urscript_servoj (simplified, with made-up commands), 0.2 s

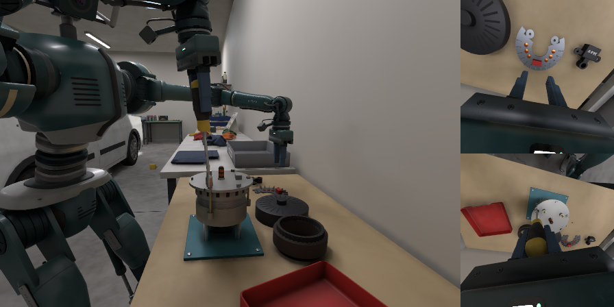R joints 101 29 -78 103 -78 100 -150, 423 -72 334, 6 8 -99, -71 70 2, 29. L joints 86 43 -95 64 -89 82 -132, 574 338 134, 0 0 -100, -46 89 0, 38. Torso joints 403. Base. Camera 595 -518 327, -24 95 -19, 97 24 0
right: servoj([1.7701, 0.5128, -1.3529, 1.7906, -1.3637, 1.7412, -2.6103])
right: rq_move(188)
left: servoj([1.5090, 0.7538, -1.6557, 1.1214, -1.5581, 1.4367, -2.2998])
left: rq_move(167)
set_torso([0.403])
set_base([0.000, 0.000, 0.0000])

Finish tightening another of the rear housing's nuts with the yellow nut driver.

right: servoj([1.7906, 0.4595, -1.3852, 1.7187, -1.3514, 1.7625, -2.3492])
right: rq_move(255)
